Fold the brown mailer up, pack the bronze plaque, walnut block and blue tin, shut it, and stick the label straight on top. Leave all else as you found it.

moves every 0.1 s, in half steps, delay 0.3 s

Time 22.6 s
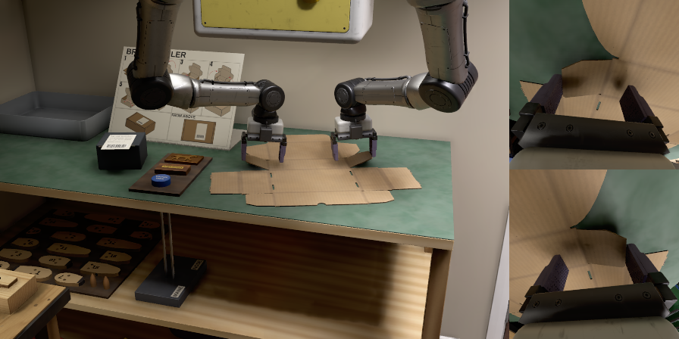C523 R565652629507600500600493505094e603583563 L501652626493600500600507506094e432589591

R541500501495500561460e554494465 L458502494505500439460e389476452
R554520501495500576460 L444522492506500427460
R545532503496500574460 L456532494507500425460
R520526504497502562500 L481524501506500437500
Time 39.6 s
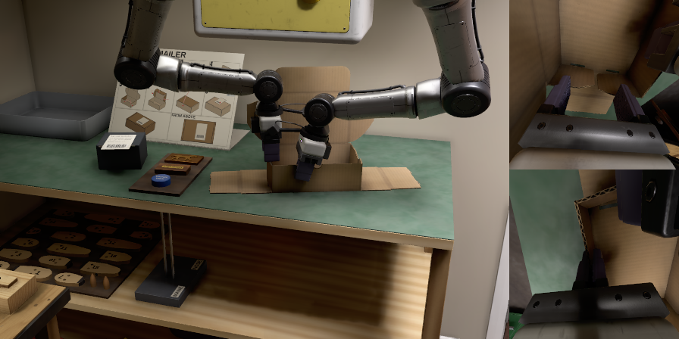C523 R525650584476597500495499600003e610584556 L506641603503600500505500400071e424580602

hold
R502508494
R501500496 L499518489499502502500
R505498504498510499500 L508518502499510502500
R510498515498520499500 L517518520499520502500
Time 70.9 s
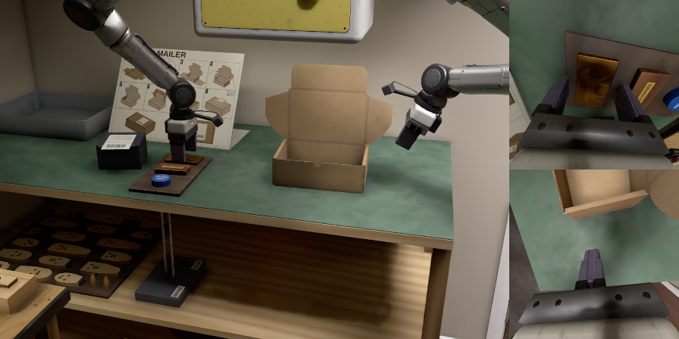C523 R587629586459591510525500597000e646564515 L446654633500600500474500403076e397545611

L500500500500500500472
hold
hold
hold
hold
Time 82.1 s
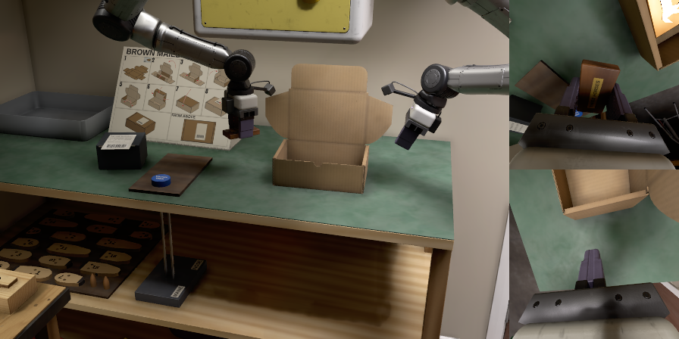C523 R587629587459591510525500597000e646565515 L490631614500600500552500415044e414555619

L629500479500454500500
L629500479500454500500e622542489
L629500479501454498500e623534483
L624506480501456498500e618530473
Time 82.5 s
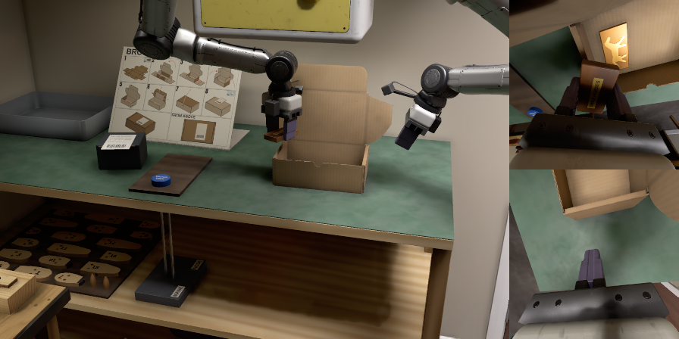C523 R587629587459591510525500597000e646564515 L516630609500600500577500437044e437567620

L599532483500466500500e597530465
L568560486500478500500e571530462
L538582492501488498500e544528463
L518588497e526524466
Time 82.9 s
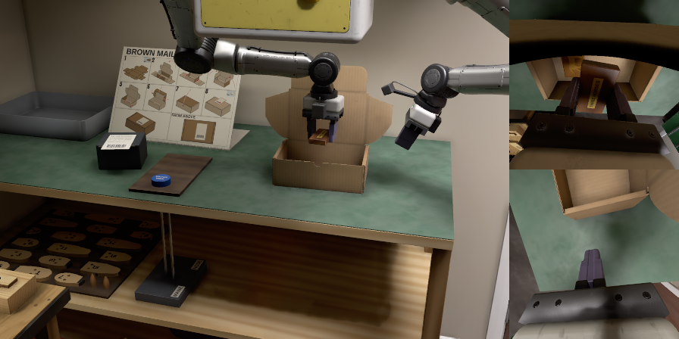C523 R587629587459591510525500597000e646564515 L543631604500600500594500465044e462575616

L506582500
L502570501
L502552499
L500538500502500501510
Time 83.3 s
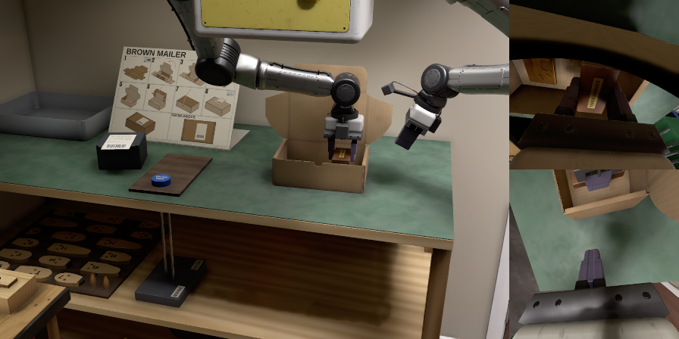C523 R587629587459591510525500597000e646564515 L553648602500600500597500476044e475581607

L500520500
hold
hold
hold
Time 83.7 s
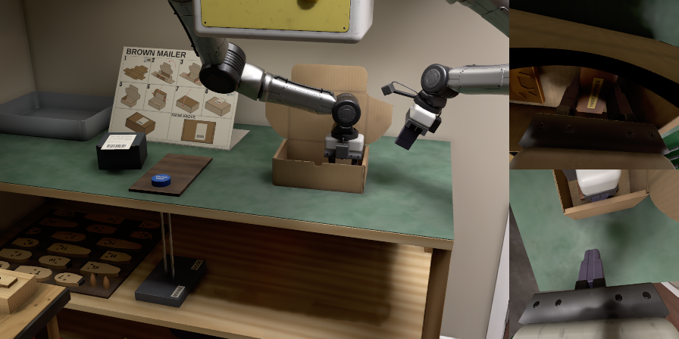C523 R587629587459591510525500597000e646564515 L554657602500600500597500475044e477583603

hold
L500446500
L499394502500500500520e477472543
L488366505500504500500
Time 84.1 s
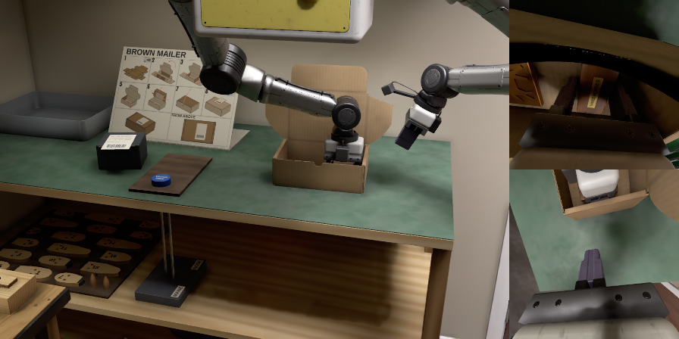C523 R587629587459591510525500597000e646564515 L554658601500600500597500475054e477584603

L469380508499510502500
L426422510499526502500
L390466521500540500500e394466542
L364496524499548502500e374462535
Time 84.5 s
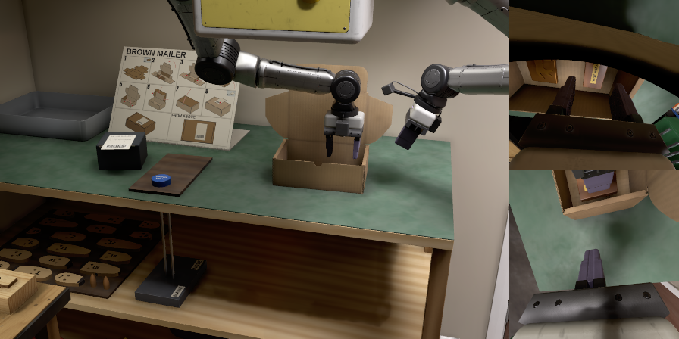C523 R587629587459591510525500597000e646564515 L552638602500600500597500474061e473579610

L362502525499550502500e372458526
L364502524498550501500e373454516
L364504524498548499500e375448508
L364504524500548500500
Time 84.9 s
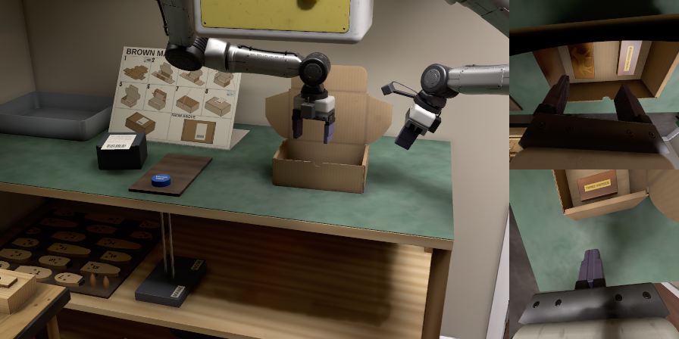C523 R587629587459591510525500597000e646564515 L530631606500600501586500448074e454573618

L365504522500548500500
L366504518499548502500
L366506511499548502500
L366512495500550500500e400440465
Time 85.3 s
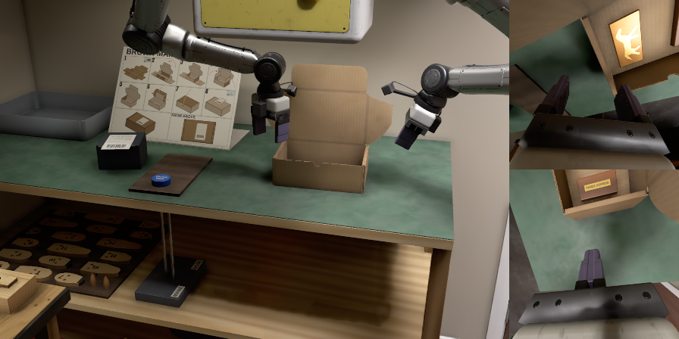C523 R587629587459591510525500597000e646564515 L503632611500600500563500422074e428562620

L369518477500550500500
L374522460500548500500
L380526447500546500500
L380528441500546500500
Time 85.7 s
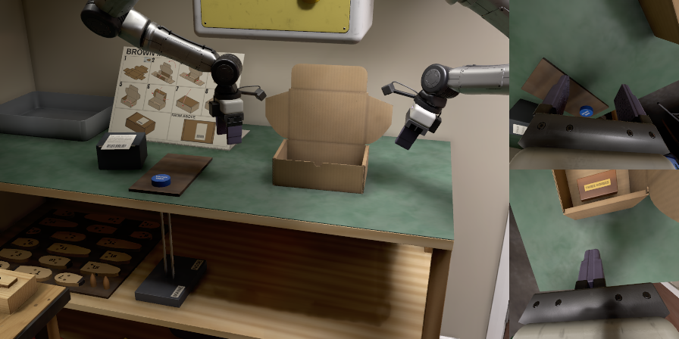C523 R587629587459591510525500597000e646564515 L475634613500600500532500405074e405550615

L382528441499546502500
L387526445499544502500
L400522450500538500500
L430514468500526500500
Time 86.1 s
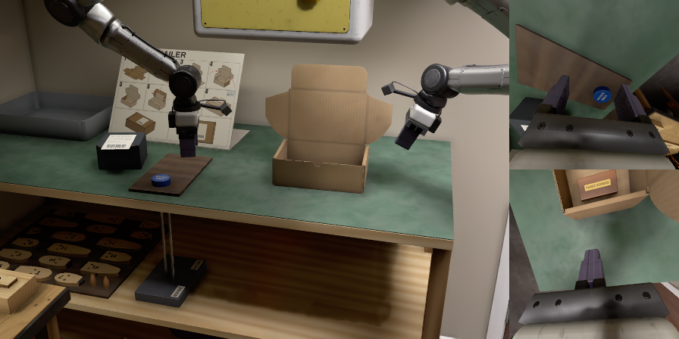C523 R587629587459591510525500597000e646565515 L450639603500600500500500400074e389541604

L464508481500514500500
hold
hold
L499500502
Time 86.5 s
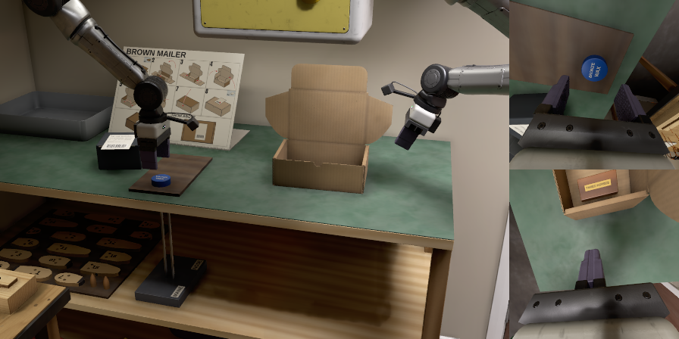C523 R587629587459591510525500597000e646565515 L432643594500600500476500403074e379535594

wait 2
L500500500
L506518500
L519552499e533542530
L523570500
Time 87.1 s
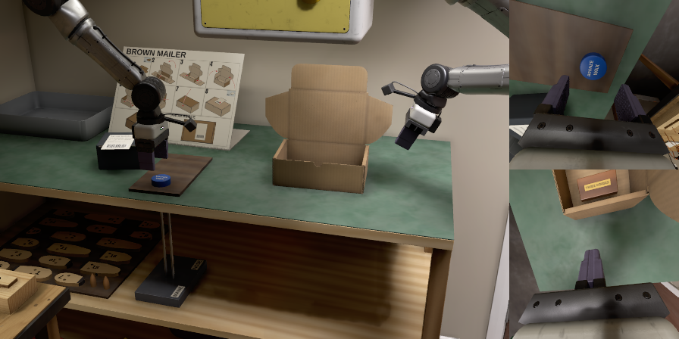C523 R587629587459591510525500597000e646565515 L431643594500600500475500403074e379534593

L516562501
L502538499
L498516499
hold
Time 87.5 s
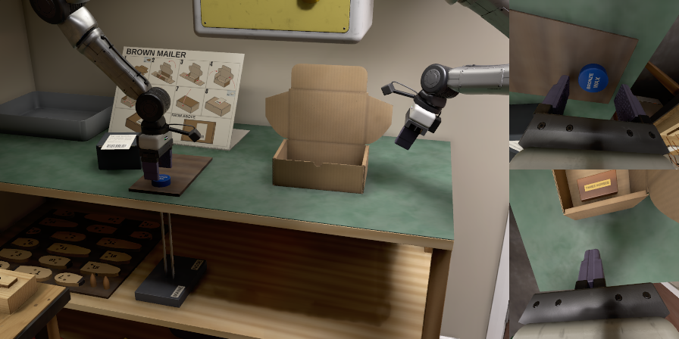C523 R587629587459591510525500597000e646564515 L434651594500600500475500403074e384541597

hold
L500500500500500500471
hold
hold
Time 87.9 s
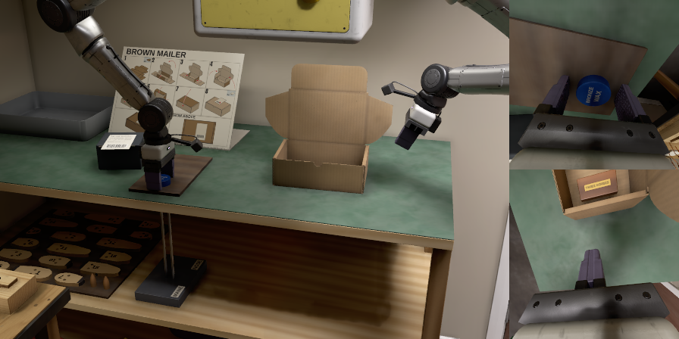C523 R587629587459591510525500597000e646564515 L435656594500600500476500403074e386545598

hold
hold
hold
hold
hold
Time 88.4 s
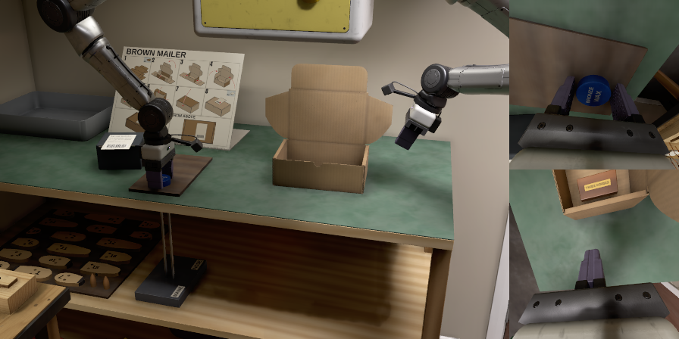C523 R587629587459591510525500597000e646564515 L435656594500600500476500403055e386545598

L500494500500500500496
L500482500
L500468500
L500456500
L500458500
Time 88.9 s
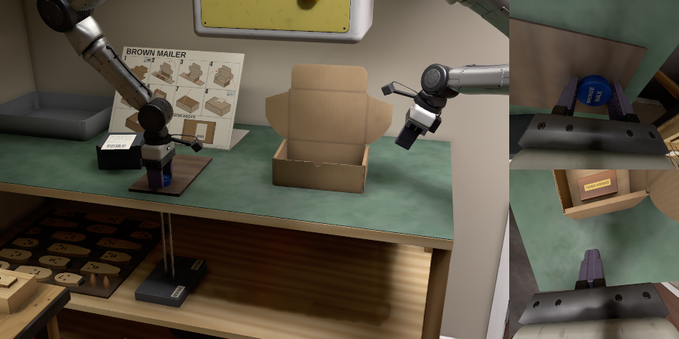C523 R587629587459591510525500597000e646564515 L435656594500600500476500403049e386544598

L500470500
L500484500
hold
hold
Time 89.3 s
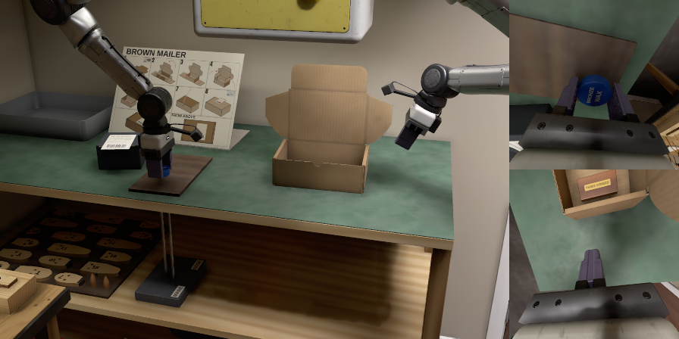C523 R587629587459591510525500597000e646564515 L435648594500600500476500403049e383539597

hold
L507452504
L521410512
L553414532
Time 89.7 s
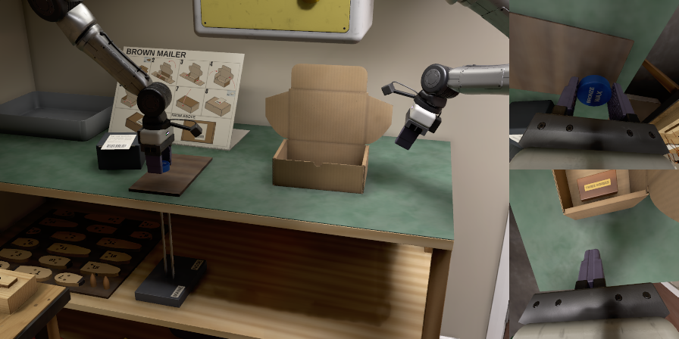C523 R587629587459591510525500597000e646564515 L435646594500600500476500403049e382538596

L589452546
L613478557e561536576
L614490560
L614496560
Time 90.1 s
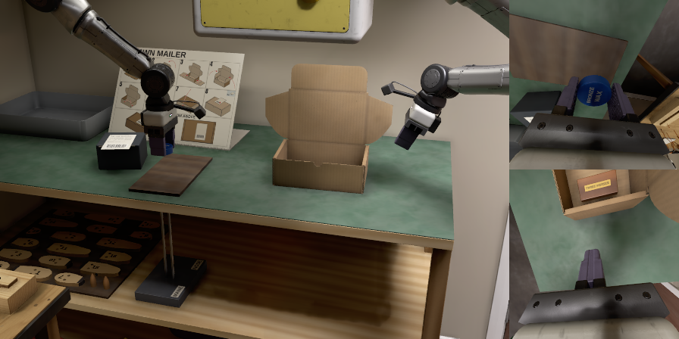C523 R587629587459591510525500597000e646564515 L439634596500600500476500403049e379532595

L616498554
L619500542
L623498529
L626498509e609538554
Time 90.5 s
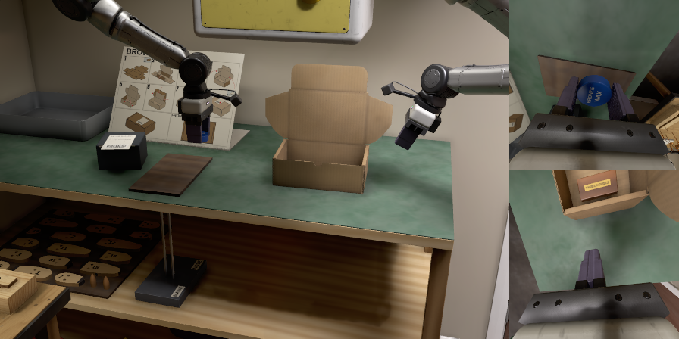C523 R587629587459591510525500597000e646565515 L462631608500600500476500403049e394540610

L626500495e613538547
L627500486
L626500480
L625500478
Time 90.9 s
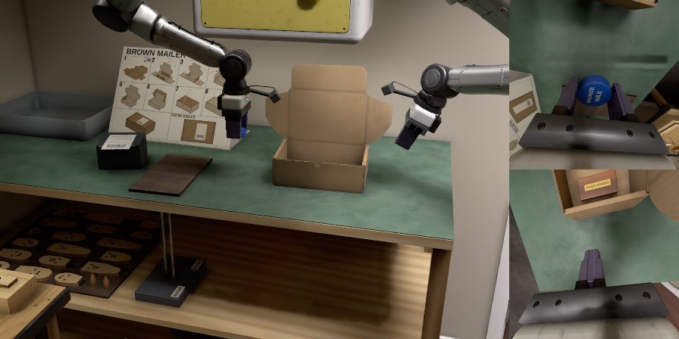C523 R587629587459591510525500597000e646564515 L491630613500600500476500403049e420550624

L625500478
L625500478e624526504
L622506481e620520497
L596530484
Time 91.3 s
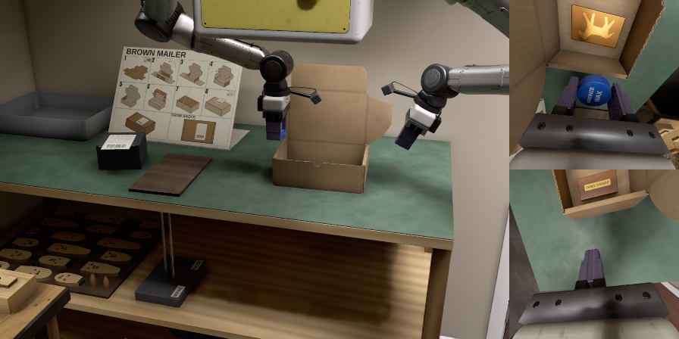C523 R587629587459591510525500597000e646565515 L513631610500600500476500403049e438557628

L564560487
L529582494
L509586498
L498580501
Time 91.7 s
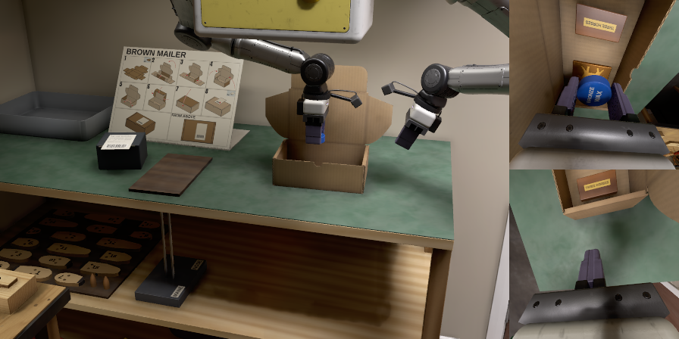C523 R587629587459591510525500597000e646564515 L539634605500600500476500403049e465564625

L496570501
L498552501
L500536500500500500513
L500518500
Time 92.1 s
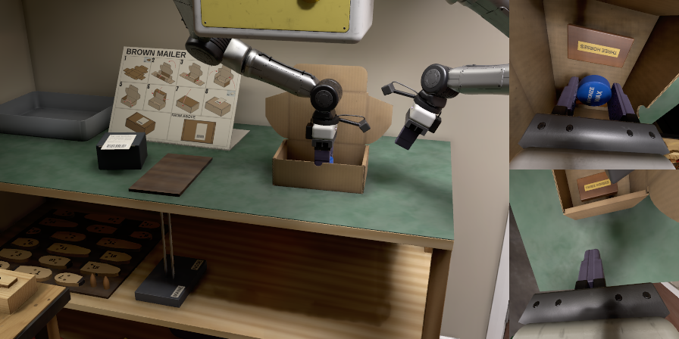C523 R587629587459591510525500597000e646564515 L541649604500600500476500403049e468570620

L500506500
hold
hold
hold
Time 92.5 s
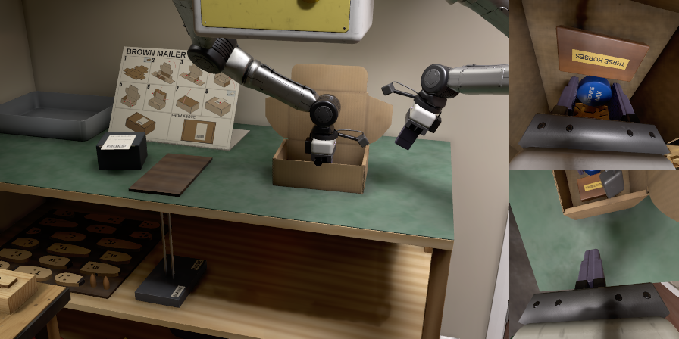C523 R587629587459591510525500597000e646564515 L541658604500600500475500403052e469574616

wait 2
L500452500e491476524
R493500502501500502500 L500402500500500500478e482456543
R453504518504500514500 L501372504e478444548
R410508532505500524500 L500374500e482446541
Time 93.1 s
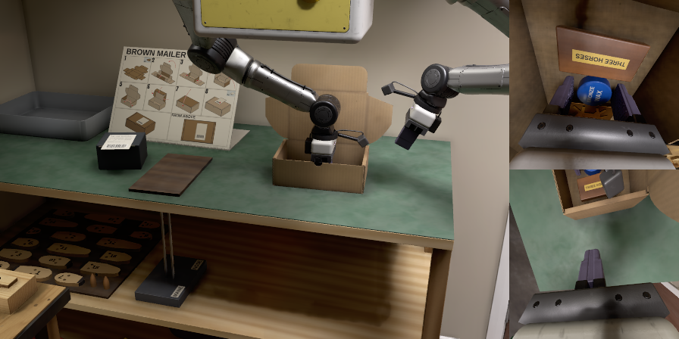C523 R587629587459591510525500597000e646564515 L541657604500600500476500403062e469572618

R385512540506498529500 L500376500502500501500e489446538
R390508541506500529500 L501376502
R430504526505500518500 L506374502
L506374502502500501500
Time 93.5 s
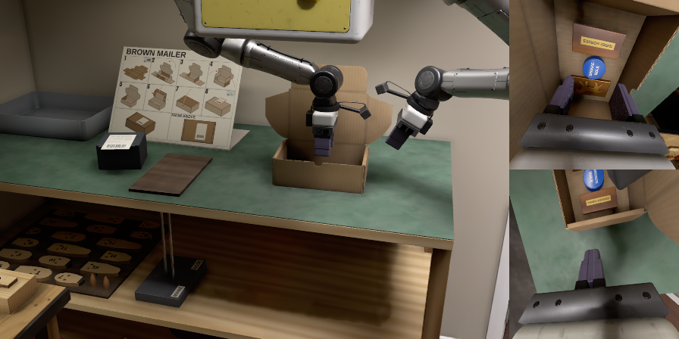C523 R578630590452587512525500597000e643569517 L541636604500600500476500403061e466564625

L508374500502500499500
L508376502502500499500
L510380517e511432528
L517392534502502501500
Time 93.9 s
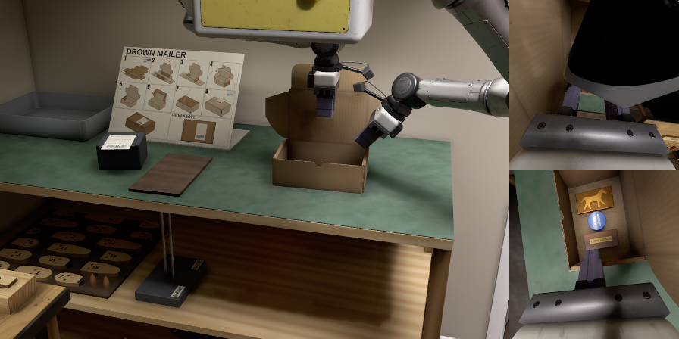C523 R563631596441579515525500597000e635577522 L541610605500600502476502403040e465553631

L528428562
L534468576500500500500
L525494563
L515498535
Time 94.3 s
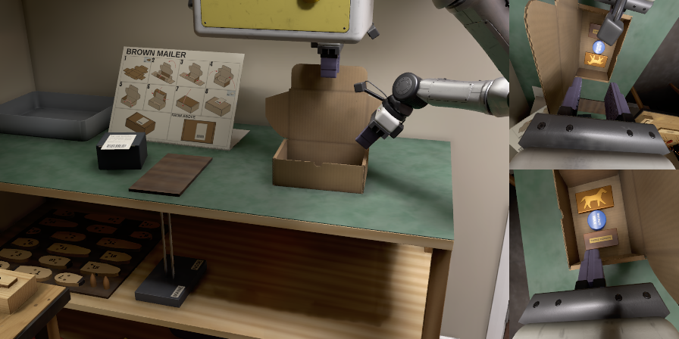C523 R563631596441579515525500597000e635577522 L544586608501600503475504403040e467540637

L505500512
hold
hold
R500518500 L503526518491500502500
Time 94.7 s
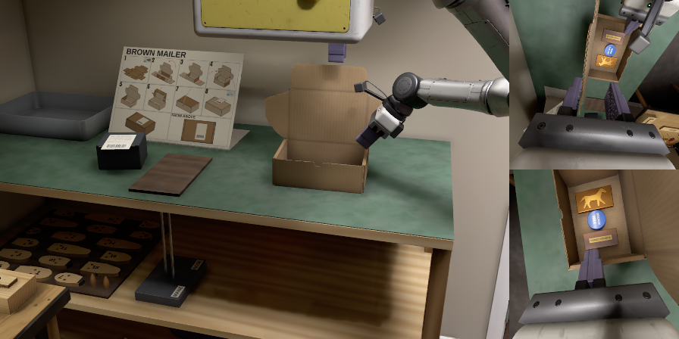C523 R563631596441579515525500597000e635577522 L549582620501600503475503403040e469536638

R500534500 L507552533482500503500
R498538499 L505562526486500504500
R498526499 L502556509
R500518500 L501552498500500500500
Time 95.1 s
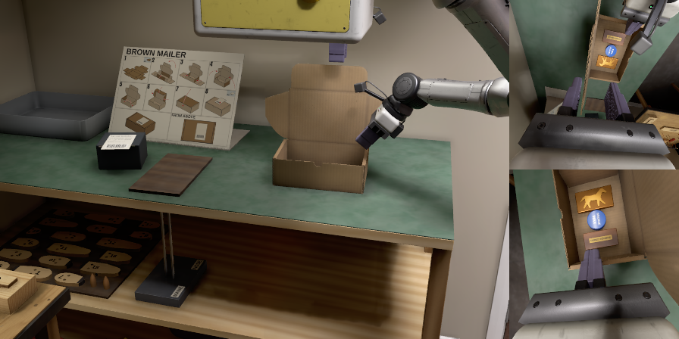C523 R564634596441579515525500597000e634578522 L550585622500600499475499403040e470539637

R502518499500500500500 L499550498500500500460
L499532498
hold
hold
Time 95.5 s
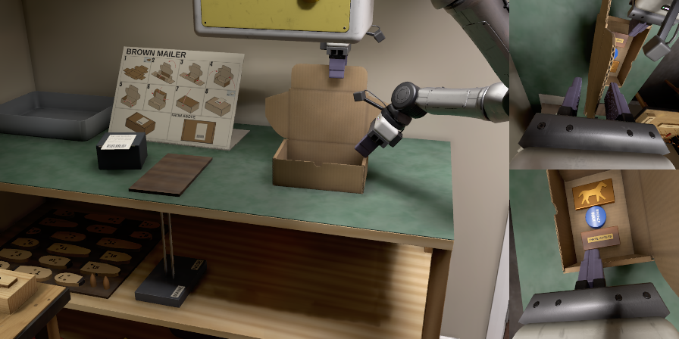C523 R563637596440579515525500597000e633579522 L550597624499600495475495403040e470544635

hold
hold
hold
hold
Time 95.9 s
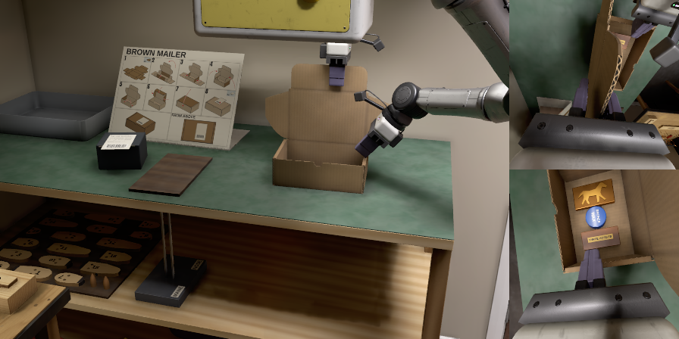C523 R563637596440578515525500597000e633579522 L550600624498600495475495403017e470545635

L500500500502502499500
L500500500514502496500
L501500498527502493500
L500502500545502490500
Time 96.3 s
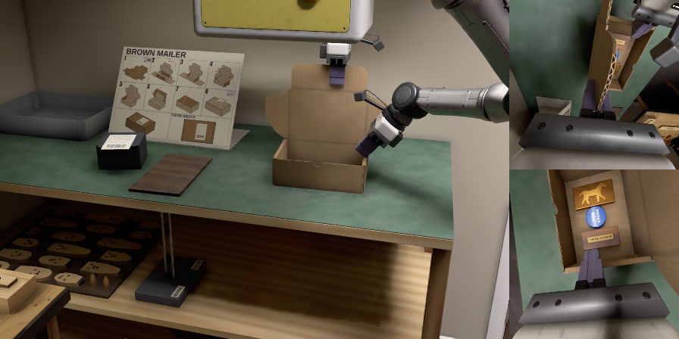C523 R563637596440578515525500597000e633579522 L550600624498600495476495403003e470545635

L500502500558502485500
L500506500569502484500e510496501
L499508502573502484500
L499510502578502483500
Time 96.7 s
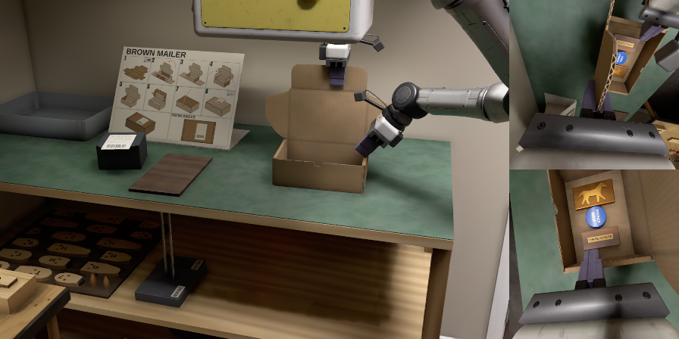C523 R563637596440578515525500597000e633579522 L550600624503599512476513404003e469545635

L500512500578502483500
L499512498578502483500
L499514498578502483500e551528475
L499514498575502484500e552530471
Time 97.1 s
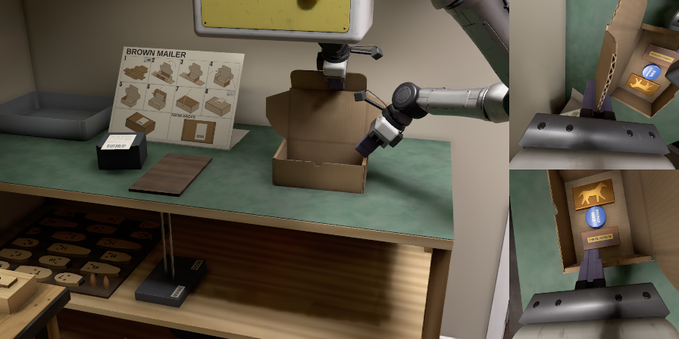C523 R563637596440578516525500597000e633579522 L550601624516576563482565426003e475547633

L499512498571502485500e543540467
L501512498558502487500e524546467
L500510500543500489528e488564463
L498506501524500495500e472552473
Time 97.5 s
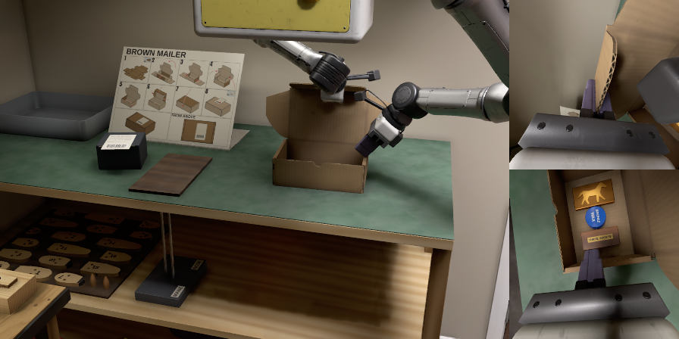C523 R563637596440578516525500597000e633579522 L550602623523536590492593465003e483552629

hold
hold
hold
hold
